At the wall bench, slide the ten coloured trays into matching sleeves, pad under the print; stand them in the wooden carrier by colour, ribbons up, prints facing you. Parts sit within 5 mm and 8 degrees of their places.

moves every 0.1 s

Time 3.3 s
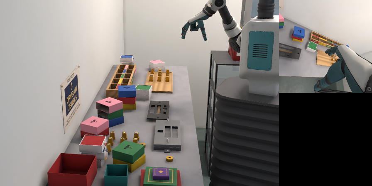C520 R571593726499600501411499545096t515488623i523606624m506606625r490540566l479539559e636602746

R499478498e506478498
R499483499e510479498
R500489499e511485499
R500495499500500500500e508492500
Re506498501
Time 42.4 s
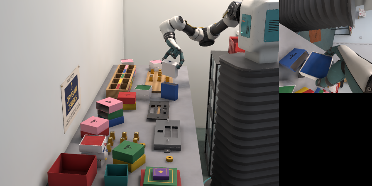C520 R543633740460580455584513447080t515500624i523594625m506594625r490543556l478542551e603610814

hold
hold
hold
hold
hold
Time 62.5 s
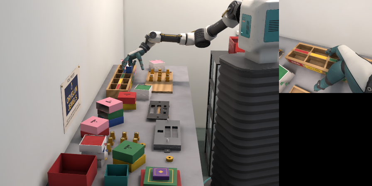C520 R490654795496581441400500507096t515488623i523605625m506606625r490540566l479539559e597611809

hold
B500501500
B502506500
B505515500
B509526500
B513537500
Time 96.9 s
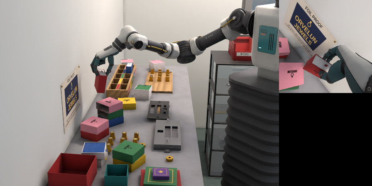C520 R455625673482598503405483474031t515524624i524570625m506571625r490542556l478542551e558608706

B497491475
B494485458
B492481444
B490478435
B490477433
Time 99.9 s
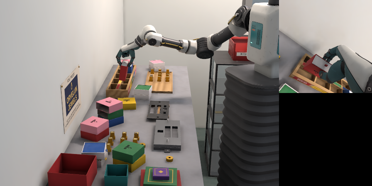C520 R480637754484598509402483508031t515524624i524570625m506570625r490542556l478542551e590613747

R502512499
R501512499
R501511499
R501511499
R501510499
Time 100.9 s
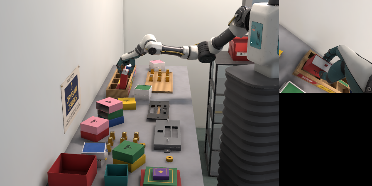C520 R480649754483598509402482508031t515524624i524570625m506570625r490542556l478542551e592617744

R503499497501500499500
R502499497500500498500
R498500498499500496500
R496501501498500494500
R494504503496500492500
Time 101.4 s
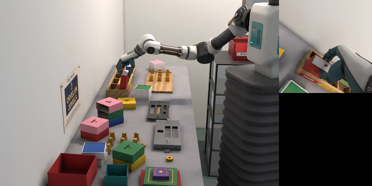C520 R480650754488599508401488508031t515524624i524570625m506570625r490542556l478542551e589618742

R493507504495499491500
R494510503495499493500
R496512503496500495500
R499514502
R500512501
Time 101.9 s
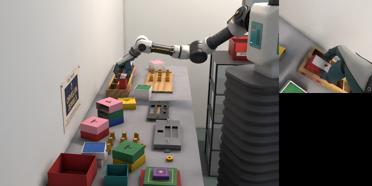C520 R477657755500600500400500508031t515524624i524570625m506570625r490542556l478542551e580615736

R502509500500500500500
R502505499
R501502499
hold
hold
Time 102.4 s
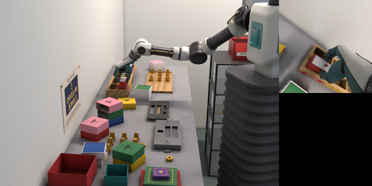C520 R477660755500600500400500508031t515524624i524570625m506570625r490542556l478542551e579616735

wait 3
R503497500
hold
R503497500
hold
hold
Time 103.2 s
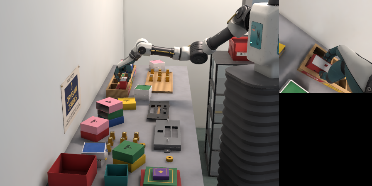C520 R477660756500600500400500508031t515524624i524570625m506570625r490542556l478542551e580616735

hold
Rt500506499i500496499m500497499
Rt501500500i500499500m500499500
Rt500498500i500502500m500502500
Rt500496500i500505500m500505500
Ri500505500m500505500
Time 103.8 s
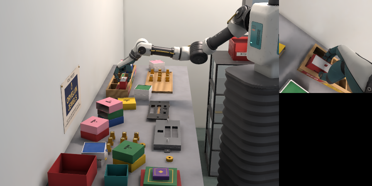C520 R478660756500600500400500508038t515521624i524574625m507574625r490542556l478542551e580616735

Rt500497500m500503500
Rt500498500r500498503l500499501
Rt500498500r500499506l501498505
R501494499r500499505l500498504
R501486499l501499506
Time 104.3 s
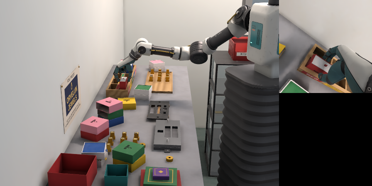C520 R477659756500600500400500508043t515518624i524576625m507576625r490540561l478540555e580616735

R501479496499499500500t500488500i500512500m500512500r500500502
R501476490498498500500t500476500i500523500m500524500r500500502l501499504
R499477478494496499500t500475499i499525499m500528500r500500502l500500502
R498481463490493498500t500481498i499516499r500500502l500500501
R497486451487490497500r500500502
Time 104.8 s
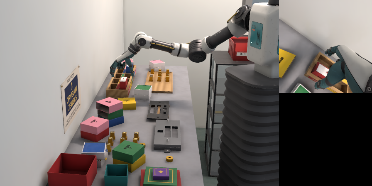C520 R477649744502599490400502501096t515491623i523603625m507605625r490540564l478539559e578614736

R497488445486488497500i500503499r500500502
R499489443486486498500t500498500
R501489444486485499500
R503488446487485499500
R504488451488486499500
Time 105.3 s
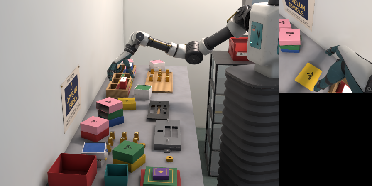C520 R476644715511594468403503475096t515488623i523605624m507606625r490540566l478539559e573614728

R504489460490488500500
R504491470492491500500
R503493483495495500500
R502496492498498500500
hold
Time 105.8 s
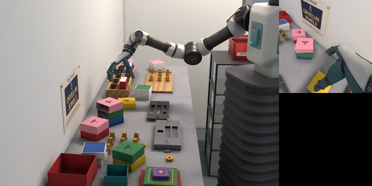C520 R477641704515591461407500464096t515488623i523605624m507606625r490540566l478539559e570614725

hold
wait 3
B501501506
B502503517
B503505530
B503507542
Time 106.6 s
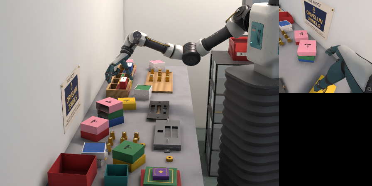C520 R475642696517591461408500460096t515488623i523605624m507606625r490540566l478539559e567614720

B504509552
B506511562
B507512569
B507513574
B506513576
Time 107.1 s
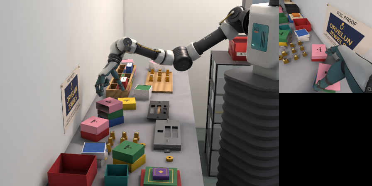C520 R467642649525591466420500440096t515488623i523605624m507606625r490540566l478539559e551614694

B506514579
B507514578
B507513574
B506512568
B505511563
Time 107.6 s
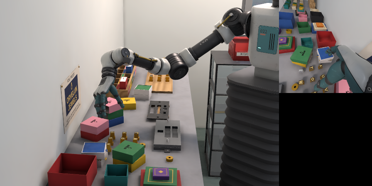C520 R473642593534591475440500420096t515488623i523605624m507606625r490540566l478539559e542614659

B505509553
B504507542
B503505531
B501503519
hold
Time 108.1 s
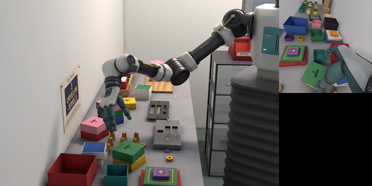C520 R482642565537591480452500412096t515488623i523605624m507606625r490540566l478539559e540614641

hold
hold
hold
hold
R501504500
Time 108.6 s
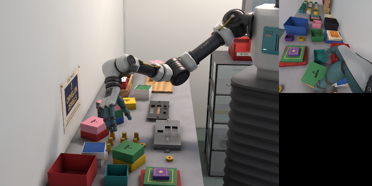C520 R482642565537591480452500412096t515488623i523605624m507606625r490540566l478539559e540614641

R501511502
R501519504
R500523504
R500521503500501500500
R501516501
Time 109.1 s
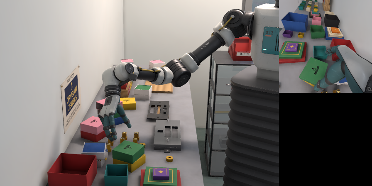C520 R482651566537591480452500413096t515488623i523605624m507606625r490540566l478539559e542616641

R501507501
R502501501
hold
hold
hold
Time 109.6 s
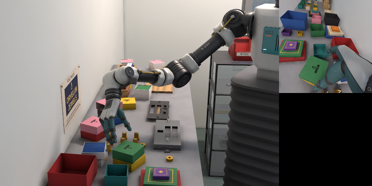C520 R482654567537591479451500413096t515488623i523605624m507606625r490540566l478539559e542617641

R501506500
R501515501
R501521501
R501520500500499500500
R502517500
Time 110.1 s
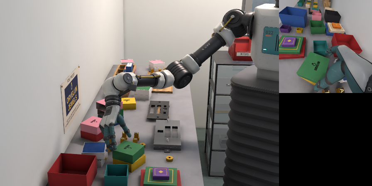C520 R482662567537591480452500412096t515488623i523605624m507606625r490540566l478539559e543617639

R502514500
R502508501
hold
hold
Rt500505501i500492501m500494500
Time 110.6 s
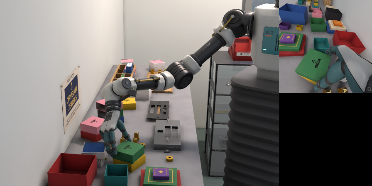C520 R482666567537591480452500412096t515488623i523605624m507606625r490540566l478539559e544618638

Rt500511501i500490501m500489500
Rt500509501m500495500
Rt500504500i500498500m500495500
Rt500506501i500495501m500498500
Rt501511503i500492502m500495501r500500497l501500498
Rt501514503i500491502m500495501
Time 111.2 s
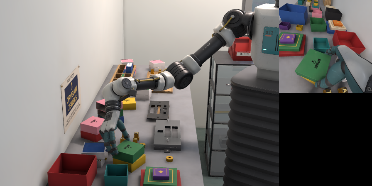C520 R482666567537591480452500412088t515495624i524597625m507598625r490540565l479539559e544618638

Rr500500497l501500497
Rt501515502m499494500r500500497
Ri499491501l501500498
Rr500500497l500500498
Rm500494500l500500498
R501493500r500501497l500500498
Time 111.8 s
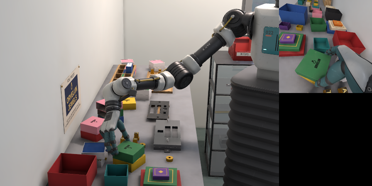C520 R482666567537591480452500412086t515496625i523597625m506597626r490540560l479539554e544618638

R502485500
R503479503501500504500r500501498l500501498
R507478508503498509500
R512479514505497515500
R517481518506495521500t500514502r500501499l500501499
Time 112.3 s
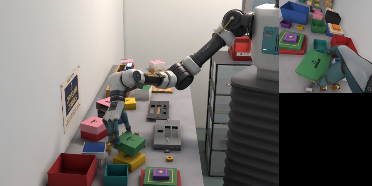C520 R484657571523596485455497411086t515496625i523597625m506597626r490541557l478540552e546621646

R521484522508494526500
R523486524509493530500
R524488525510493532500r499501499l500501499
R525490526510493532500
R524493526510492531500
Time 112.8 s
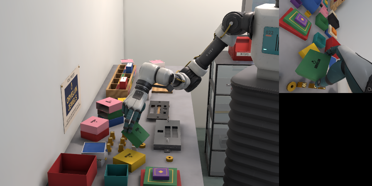C520 R493652584470595501469492405086t515496625i523597625m506597626r489543556l478542551e558631666

R524495526510492532500
R523496526510493533500
R523497527510493532500
R522498527510493531500
R519499525509494530500
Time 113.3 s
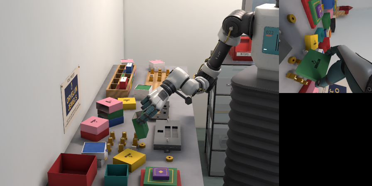C520 R503649599423563508486495401086t515496625i523597625m506597626r489543556l478542551e581638681

R516500521508495526500
R512501514506496518500
R507501507504497510500
R503500502502499505500
hold
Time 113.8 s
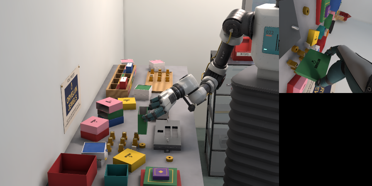C520 R507649605410542508492500400086t515496625i523597625m506597626r489543556l478542551e593637690

hold
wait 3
R500499499
R499500498
hold
hold
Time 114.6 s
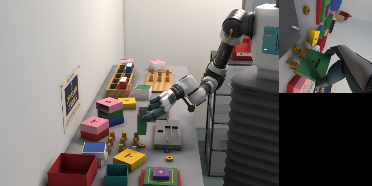C520 R506649604410542508491500400086t515496625i523597625m506597626r489543556l478542551e593637690

R500499498
hold
hold
B500500498
B500500492
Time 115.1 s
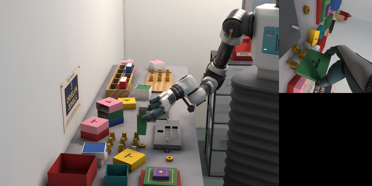C520 R506649605410542508491500400086t515496625i523597625m506597626r489543556l478542551e593637690

B501499482
B502499472
B503499463
B503498456
B503498447
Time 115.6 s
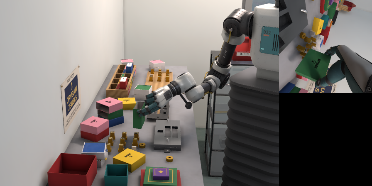C520 R503649622412542520478500402086t515496625i523597625m506597626r489543556l478542551e599637694

B503498440
B504497433
B504497429
B504497425
B504497421
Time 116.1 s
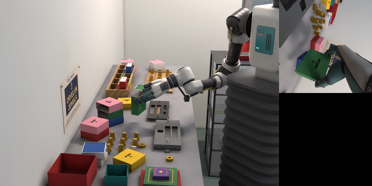C520 R503649658420542542454500411086t515496625i523597625m506597626r489543556l478542551e614637703

B505496418
B505496417
B505497417
B504497419
B504497421
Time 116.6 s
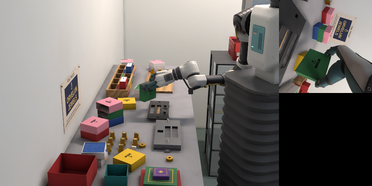C520 R515649699436542564429500429086t515496625i523597625m506597626r489543556l478542551e635637708

B504497425
B504497429
B504497434
B504498441
B503498448
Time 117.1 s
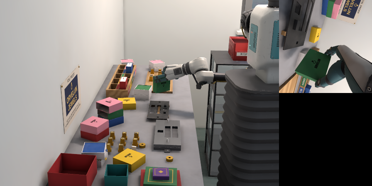C520 R534649728454542578414500449086t515496625i523597625m506597626r489543556l478542551e652637708

B503498456
B502498463
B502499473
B501500483
B500500492
